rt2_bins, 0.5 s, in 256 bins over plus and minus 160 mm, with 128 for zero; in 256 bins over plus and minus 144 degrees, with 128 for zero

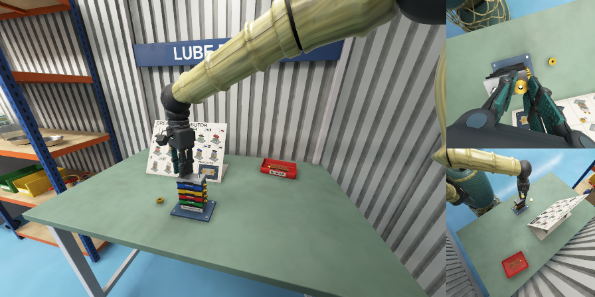R 600 123 174, -1 1 -100, 72 70 0, 23. Base. Camera 143 -3 434, 93 -2 -38, -3 -100 0

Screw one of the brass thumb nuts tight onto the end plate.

0 128 128 127 128 128 71 225 128 128 128
